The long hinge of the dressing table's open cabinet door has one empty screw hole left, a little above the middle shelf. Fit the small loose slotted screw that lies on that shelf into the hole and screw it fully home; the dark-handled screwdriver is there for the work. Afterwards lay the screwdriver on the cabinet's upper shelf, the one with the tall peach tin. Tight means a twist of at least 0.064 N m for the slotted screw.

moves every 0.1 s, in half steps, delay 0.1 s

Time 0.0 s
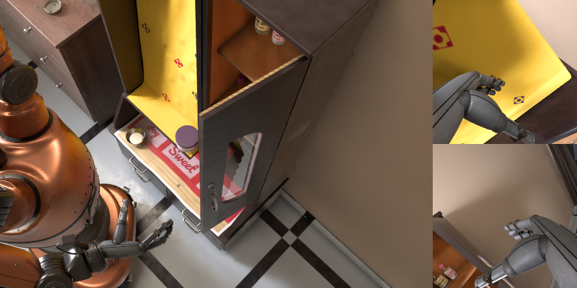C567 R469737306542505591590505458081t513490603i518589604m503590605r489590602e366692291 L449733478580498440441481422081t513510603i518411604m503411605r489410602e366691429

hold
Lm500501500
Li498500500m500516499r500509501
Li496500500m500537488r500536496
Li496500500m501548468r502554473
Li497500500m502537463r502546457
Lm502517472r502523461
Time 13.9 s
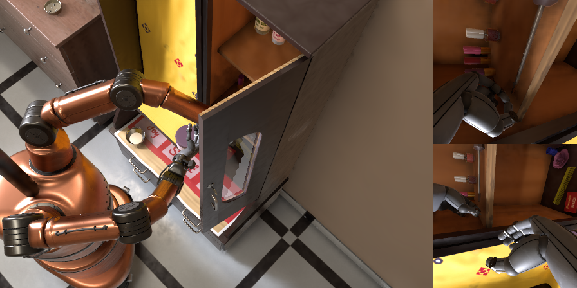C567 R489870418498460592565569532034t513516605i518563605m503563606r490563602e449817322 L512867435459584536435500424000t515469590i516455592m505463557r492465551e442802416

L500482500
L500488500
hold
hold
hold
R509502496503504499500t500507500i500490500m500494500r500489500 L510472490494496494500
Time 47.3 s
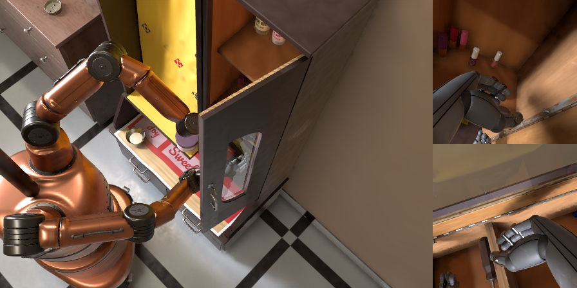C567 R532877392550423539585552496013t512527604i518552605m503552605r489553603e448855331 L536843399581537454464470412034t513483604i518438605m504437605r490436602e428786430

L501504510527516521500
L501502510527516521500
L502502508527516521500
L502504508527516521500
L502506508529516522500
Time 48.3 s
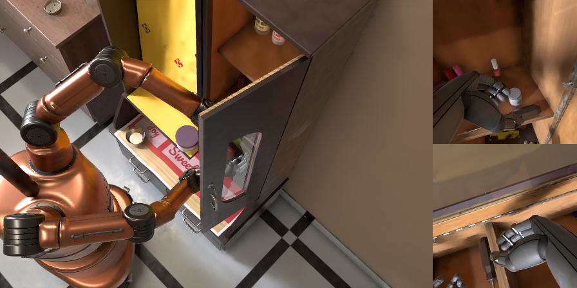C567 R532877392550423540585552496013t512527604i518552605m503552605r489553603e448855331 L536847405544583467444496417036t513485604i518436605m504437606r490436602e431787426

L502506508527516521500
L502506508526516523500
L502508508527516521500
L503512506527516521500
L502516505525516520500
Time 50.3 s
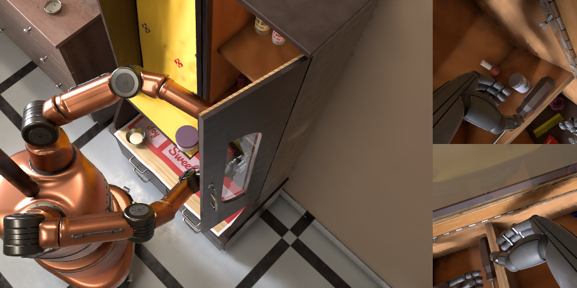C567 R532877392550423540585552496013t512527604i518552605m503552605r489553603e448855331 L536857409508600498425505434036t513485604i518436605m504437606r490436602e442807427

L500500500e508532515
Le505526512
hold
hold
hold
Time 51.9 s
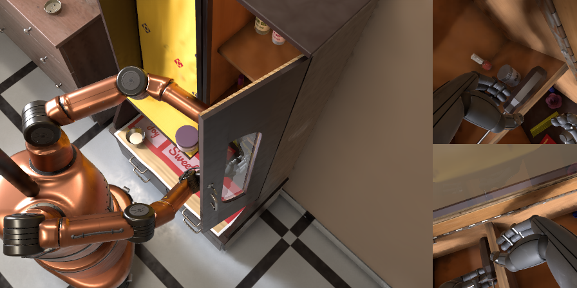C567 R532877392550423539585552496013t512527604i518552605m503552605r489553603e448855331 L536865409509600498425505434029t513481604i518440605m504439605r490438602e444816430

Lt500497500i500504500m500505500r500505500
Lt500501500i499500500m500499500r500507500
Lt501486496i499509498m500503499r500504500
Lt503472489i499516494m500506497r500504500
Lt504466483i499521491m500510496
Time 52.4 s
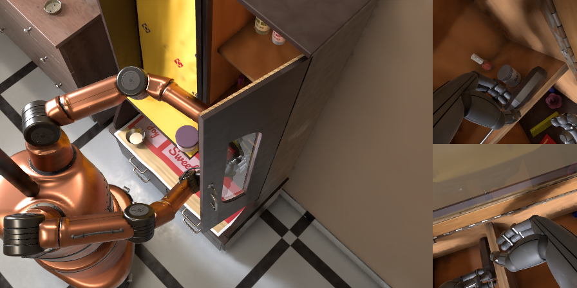C567 R532877392550423539585552496013t512527604i518552605m503552605r489553603e448855331 L536865409509600498425505434018t513475604i517445605m504444604r490446602e444816430

Lt504471486m500507498
Lt504474488i500521492m500507498r500502500
Lt504477490i503520493
Lt503480492i504517495m501505499
Lt502484494i503514496m501503499
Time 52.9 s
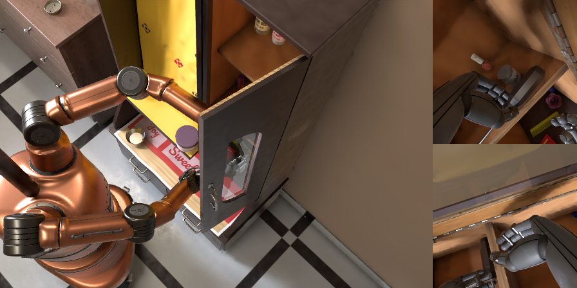C567 R532877392550423539585552496013t512527604i518552605m503552605r489553603e448855331 L536865409509600498425505434014t513472603i515444605m503446604r490449602e444816430

Lt501487496i501512497m500502499
L496498503t500491497i500510497m500502499
L493498510t500493498i500508498m500501499
L487498516t501495499i500507498m500501500
L483498523i499508498
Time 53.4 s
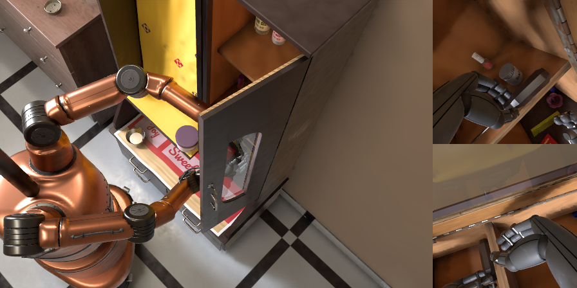C567 R532877392550423540585552496013t512527604i518552605m503552605r489553603e448855331 L535865410509600498425505434016t512474604i518445605m503445604r490449602e443815432

L479498530t502492498
L477500531t502490497
L478500529i500508498m500502499r500502500
L482500525
L489498517t502491498e490500519
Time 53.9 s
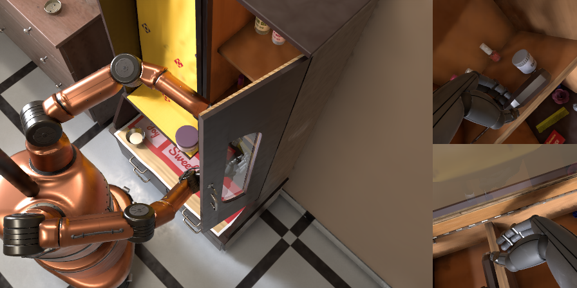C567 R532877392550423540585552496013t512527604i518552605m503552605r489553603e448855331 L530865417509600498425505434016t512474604i518446605m503446604r490450602e439812439

hold
hold
Lt503491498m500502500
Lt503492498i499507498
Lt501496499i500503499m500501500
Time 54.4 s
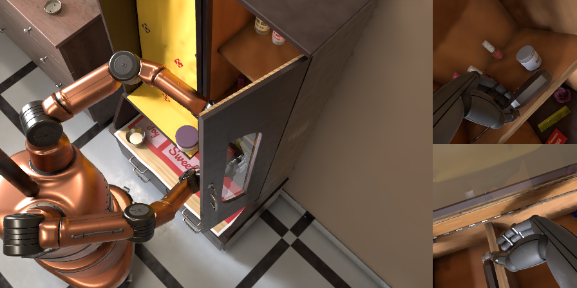C567 R532877392550423539585552496013t512527604i518552605m503552605r489553603e448855331 L529865419509600498425505434016t512475604i518446606m503446605r490451602e438812442

Lt499500500i501500500m500500499
Lt499502500i500498500m500497500r500498500
Lt500504500i500496500m500495500r500495500
L499500502t500509500i499490500m500491501r500489500
Lm500493501
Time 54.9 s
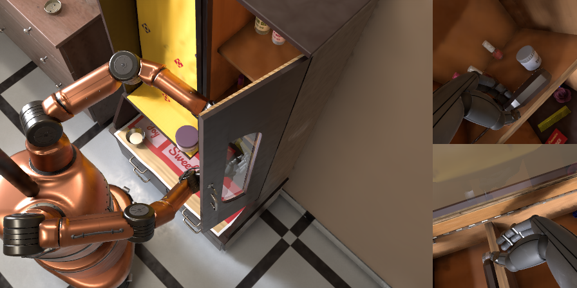C567 R532877392550423539585552496013t512527604i518552605m503552605r489553603e448855331 L529865419509600498425505434022t512478604i518443606m503443605r490448602e438812442

Li500495500r500490500
Lt501503500
Li500501500r500496500
hold
hold
hold
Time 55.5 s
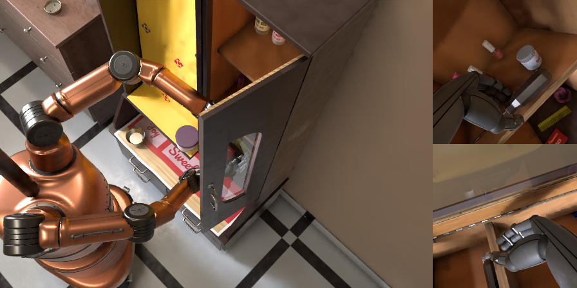C567 R532877392550423539585552496013t512527604i518552605m503552605r489553603e448855331 L529865419509600498425505434036t513485604i518436606m503437605r490436602e438812442

L504498493
L511500483501500503500
L517500477503500504500
L520500475
L519500474501500503500
L519500474501502503500
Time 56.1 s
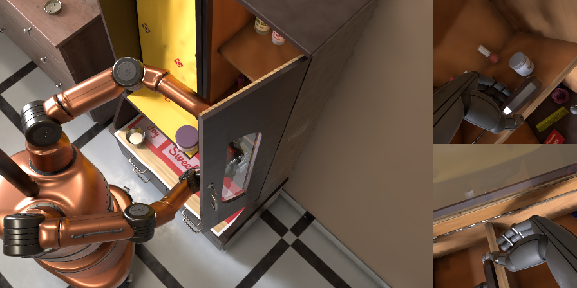C567 R532877392550423539585553496013t512527604i518552605m503552605r489553603e448855331 L532865415507600499425505434036t513485604i518437606m503437605r490436602e441814436

L516502479501502503500
L510504490502500501500
L505508496
L501508498
L500506500
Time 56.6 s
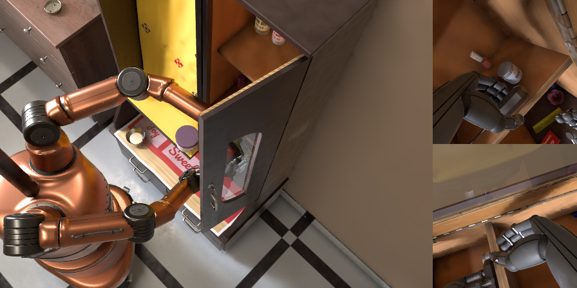C567 R532877392550423539585552496013t512527604i518552605m503552605r489553603e448855331 L536866410505600500424504435036t513485604i518437606m503437605r490436602e445817429

hold
Lm500499500
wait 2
Lt501487500i500510500
Lt502477498i500503499m500502500
Lt502477498i500508501m500508502
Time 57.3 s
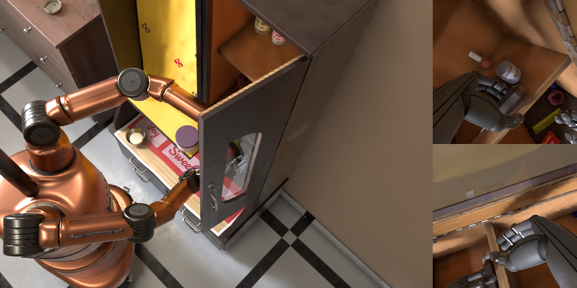C567 R532877392550423539585552496013t512527604i518552605m503552605r489553603e448855331 L536867410505600500424504435030t513480605i518439606m503437605r490436602e445817429

Lt503480496i500516495
Lt503474491i501516496
Lt504469487
Lt503471485i500506498m500503500
Lt503475485i499507498m500501500
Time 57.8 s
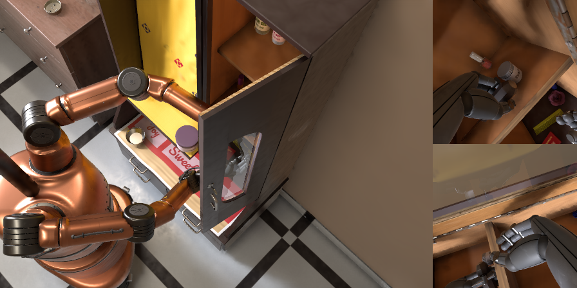C567 R532877392550423540585552496013t512527604i518552605m503552605r489553603e448855331 L536866411506600501424505435003t515458602i520445605m503442607r490435603e445817430

Lt502480488i498510498
Lt501486491m500500501
hold
hold
L500498500
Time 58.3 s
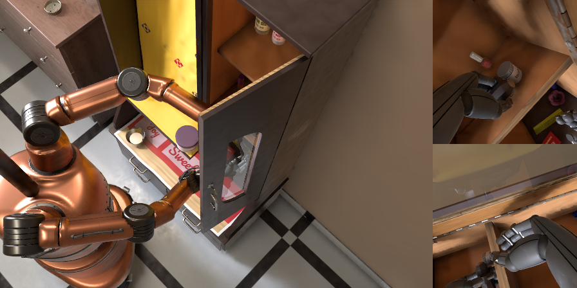C567 R532877392550423539585552496013t512527604i518552605m503552605r489553603e448855331 L536866411506600501424505435000t513455600i520443605m503441607r490434603e445817429

L502492501
L504484505t499505502
L504480505t499508502m500502500
L503486504t499510502m500503500
Lt501505501
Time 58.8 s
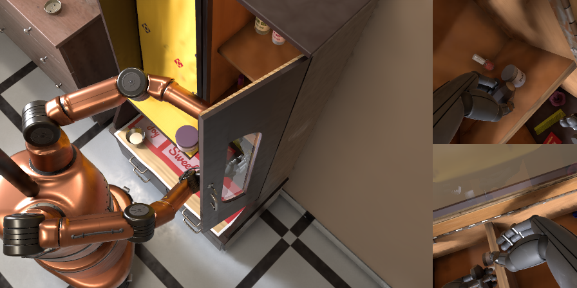C567 R532877392550423539585552496013t512527604i518552605m503552605r489553603e448855331 L537864411505600500424504435004t511463602i519449604m503442608r490436602e445816429

Lt502498499i499505498
L498498499t503491497i499507497
L500498500
L506498506500494500500
L510498510500488500500
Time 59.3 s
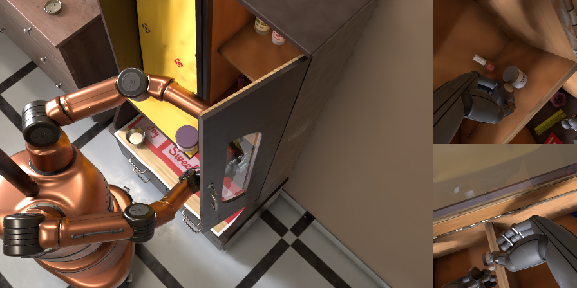C567 R532877392550423539585552496013t512527604i518552605m503552605r489553603e448855331 L537863412505600500425504434001t513463602i519454602m503444608r490436602e445816429

L511498513500484500500
L511498513500486500500
L507498508500492500500
hold
hold
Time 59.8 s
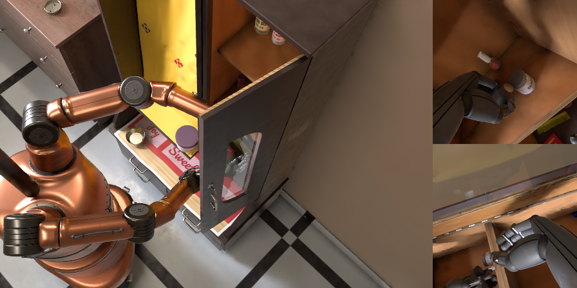C567 R532877392550423539585553496013t512527604i518552605m503552605r489553603e448855331 L540863415505600500432503427001t513463602i519454602m503444608r490436602e447818423

hold
Lm500510497r499511500
Lr498509501
Lr499509501
Lr500508501
Lr500508500
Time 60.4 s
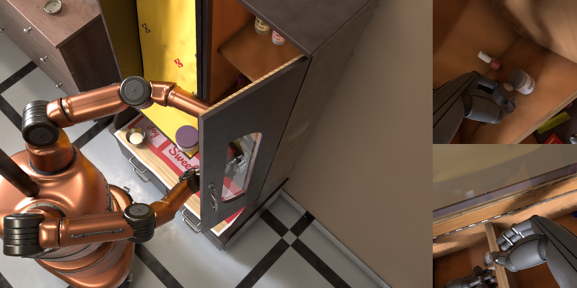C567 R532877392550423539585552496013t512527604i518552605m503552605r489553603e448855331 L540863415505600500432504427000t513463602i519455602m503453605r488445604e447818423

Lm500501500r500509499
Lr501509499
hold
hold
Lt498517502i498514492m501508494r502508496
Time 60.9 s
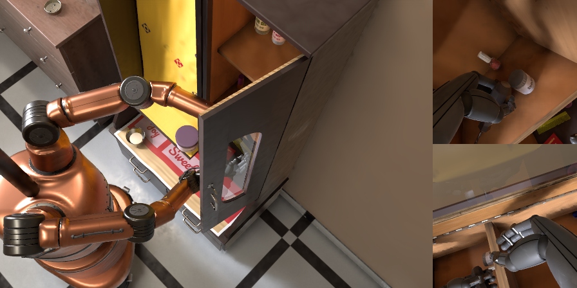C567 R532877392550423539585552496013t512527604i518552605m503552605r489553603e448855331 L540863415505600500432504427000t514463602i519455602m503454605r489453604e447818423

Lt498522501
Lt498523500m500507494
Lt500519499i499506496m500504495r501503498
Lt499510499i500505496m500503495r500501499
Lt499506500
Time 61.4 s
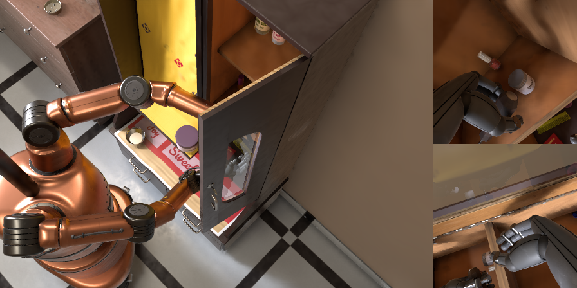C567 R532877392550423539585552496013t512527604i518552605m503552605r489553603e448855331 L540863415505600500432504427011t512490603i516469594m504464596r491461600e447818423

Lt499498501
Lt500492501i500501499m500501499
Lt502485500
Lt503482499
Lt504485499m500501499
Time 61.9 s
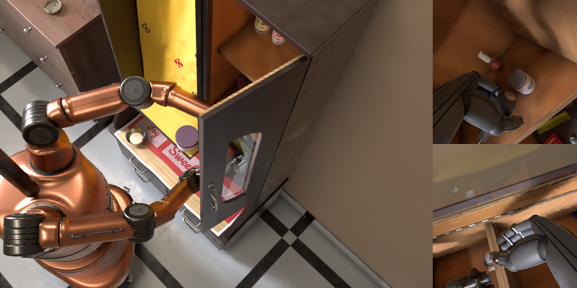C567 R532877392550423539585552496013t512527604i518552605m503552605r489553603e448855331 L540863415505600500432504427003t512483604i517470593m504465595r490461600e447818423

Lt503494500
Lt501503500i500504494m500505493r501504496
Lt500511499i499504494m501509489r501508493
Lt499511499m501510490r501508493
Lt498508499r501506494
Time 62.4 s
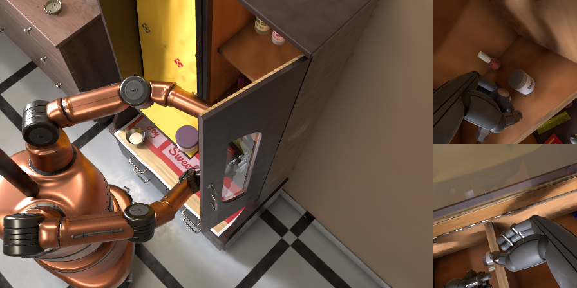C567 R532877392550423539585552496013t512527604i518552605m503552605r489553603e448855331 L540863415505600500432504427000t514482603i516473588m504471587r491466595e447818423

Lt498503500m501503497r501504494
Lt499500501r500503495
Lt499498501r500502495
Lt500497501r500502495
Lt500498500r500501495
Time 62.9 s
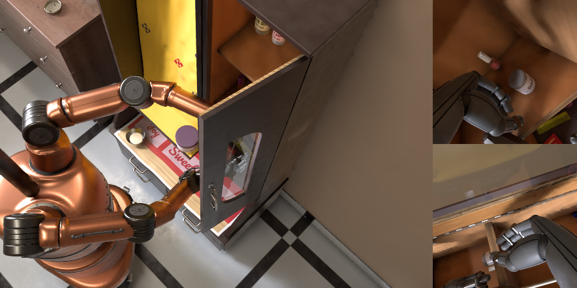C567 R532877392550423539585552496013t512527604i518552605m503552605r489553603e448855331 L540863415505600500432504427000t512487604i516473587m506475583r492472586e447818423

L500500500t500499500r500501495
Lr500501495
Lr500501495
Lt500500501r500500495
Lr500500496
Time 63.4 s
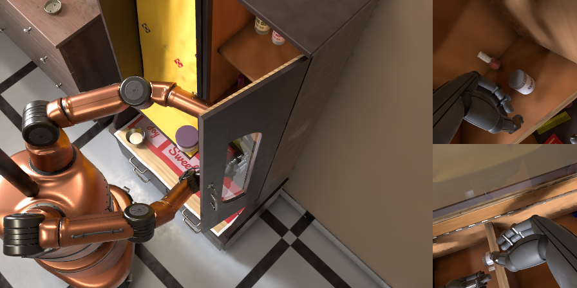C567 R532877392550423539585552496013t512527604i518552605m503552605r489553603e448855331 L540863415505600500432504427000t512485604i516473587m506475583r492474577e447818423

hold
hold
hold
hold
R461500518499488502500 L468486501493494501500
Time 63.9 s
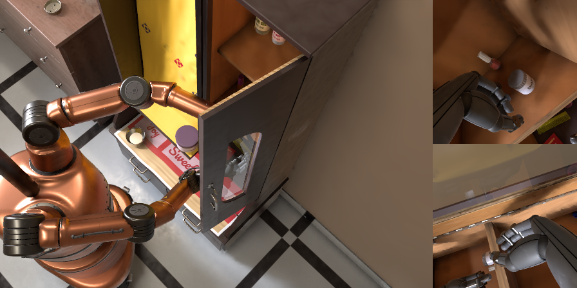C567 R532877392550423539585552496013t512527604i518552605m503552605r489553603e448855331 L540863415505600500432504427000t512485605i516473587m506475583r492474575e447818423

R421502533500478504500 L436474500483490502500
R403508520497474510500 L422478497475486505500
R402520497493476512500 L426494490469484506500e466482568
R413532467491480516500 L433506485467484507500
R424540448492484519500 L437510482465482506500
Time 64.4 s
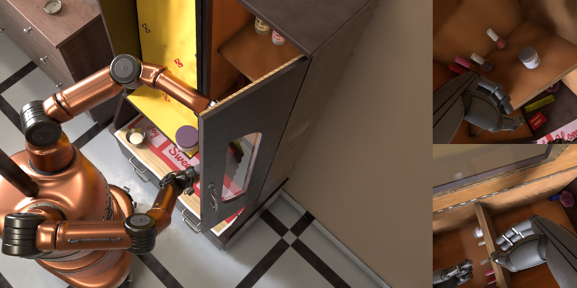C567 R509882394548430552578561510013t512527604i518552605m503552605r489553603e451847318 L522861412502598478442484420000t512485605i516473587m506475583r492474575e438811441

R434548437492486523500 L437510482465482506500
R442554430493486526500 L437512482468482505500
R448560431496486529500 L438518485468482505500
R450566437498486533500 L436530484468484505500
R451568444500488534500 L439552487470486504500e463530555
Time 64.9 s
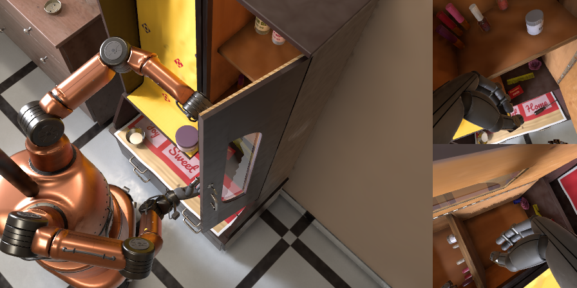C567 R495896378556444561561578515013t512527604i518552605m503552605r489553603e450844303 L507864407504588453455459420000t512485605i516473587m506475583r492474575e431811452

R452568449500488534500 L441574491474488502500e467544553
R450568457502488535500 L453588495481492501500e472548544
R449568464502488535500 L460594499487496500500e480550533
R451570473503486536500 L466598500490498497500e482556529
R450572482504486534500 L467598503492498498500
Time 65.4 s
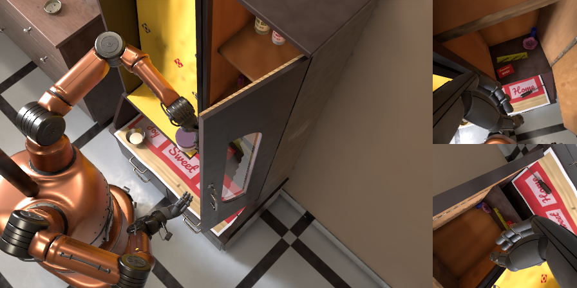C567 R482915367564463567530593521013t512527604i518552605m503552605r489553603e446845291 L494886405507578438462444426000t512485605i516473587m506475583r492474575e423821464

R447576492504484534500 L467598503492498498500
R445578500505482532500 L468598501493498496500e483560518
R444580506506482531500e496524498 L475600500496500495500e487568511
R443580513504480530500e490548506 L482602499497502496500e494570503
R443582517504480527500 L495602497501506494500e501566494
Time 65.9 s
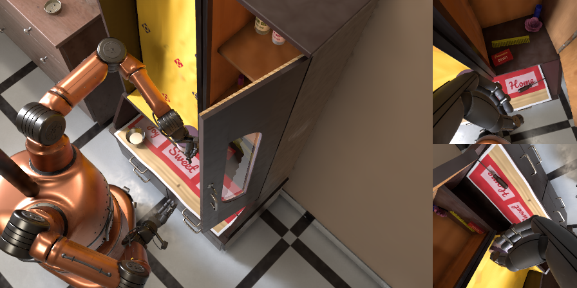C567 R467936367562479576497596529013t512527604i518552605m503552605r489553603e444854288 L486912405510573433461441429000t512485605i516473587m506475583r492474575e419837469

R445582518503482524500 L503602495506508492500e509568484
R454568518501484519500 L515600492511510492500e516566475
R463554514500486513500 L522598493513512493500e521564466
R473540508500490509500 L525596491514514491500e524560459
R481528506501492507500 L525598491514514491500e522560455
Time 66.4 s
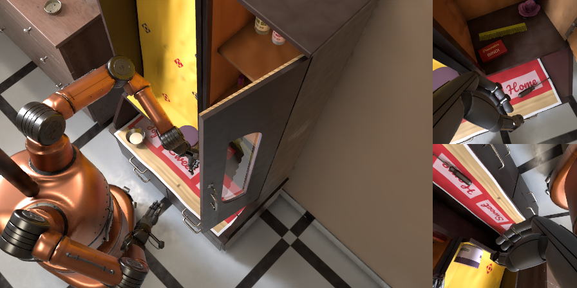C567 R454955371553488584476593528013t512527604i518552605m503552605r489553603e441867292 L489940403509577437451449430000t512485605i516473587m506475583r492474575e422855464

R491514504500496504500 L525596491514514491500e519562451
L524596493514512491500e517562448
L524598493515512490500e516562441
L525594491515512490500e514560435
R500500500 L522580493513512493500e510552439
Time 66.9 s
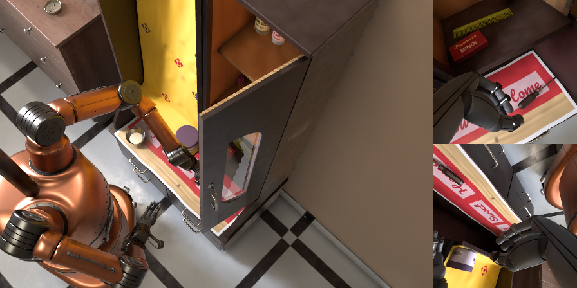C567 R452958372551489585473592528013t512527604i518552605m503552605r489553603e440869294 L496966401508584446438462431000t512485605i516473587m506475583r492474575e427872450

L516562495510508494500
L510534499505504496500
L503512499
hold
L500498500
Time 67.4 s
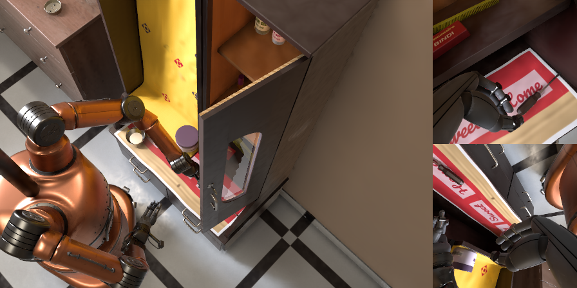C567 R452958372551489585473592528013t512527604i518552605m503552605r489553603e440870294 L499978400508586450433468433000t512485605i516473587m506475583r492474575e429880439

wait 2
Lt500501500i500498503
Lt500506501i502487513m500499499r500500499
Lt501515501i501463520m500498489r500499494
Lt501521499i498446514m500493485r500496486
Lt501520498i496451504m500490482r500495485
Li496470497m499491490r500494487
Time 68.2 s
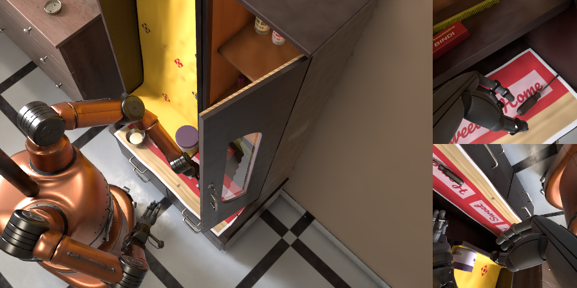C567 R452958372551489585473592528013t512527604i518552605m503552605r489553603e440870294 L499978400508586451433468433028t512498606i518441607m506473573r492473569e429880440

Li497488497
Lm500498499
hold
R498504499 L500504500
R498516499e500516500 L500516500e501516498
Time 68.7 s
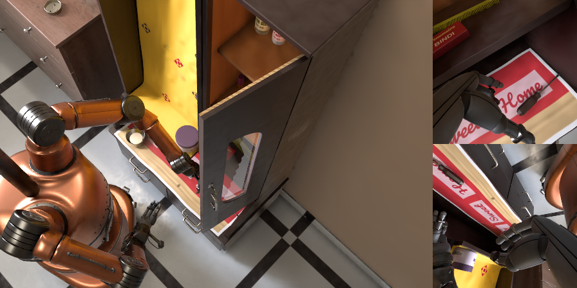C567 R452958372551489585473592528013t512527604i518552605m503552605r489553603e440870294 L499978400508586451433468433060t513511603i513411604m505464563r492467556e429880440

R500532500e500532500 L498532499e500534500
R500544500e499544502 L498546499e499546497
R500550500e498548504 L500550500e499546493
R500548500e499546502 L500546500e501544494
R500542500e500542500 L500540500e500542500
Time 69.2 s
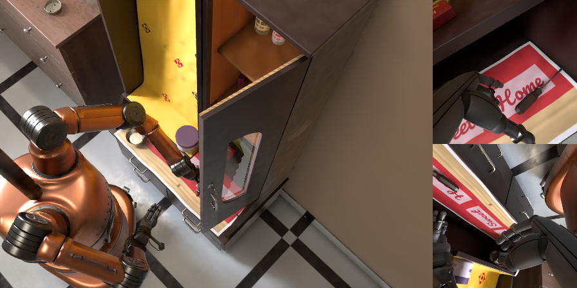C567 R452969372551489585473592528013t512527604i518552605m503552605r489553603e440879294 L499988400508587451433468433060t513511603i513411604m506464563r492467556e429889438

R500538500e501540498 L500538500e499540502
R500538500e501538498 L500538500e500540500
R500530500e502532496 L500532500e502534505
R500516500e505518496 L500516500e500522509
hold
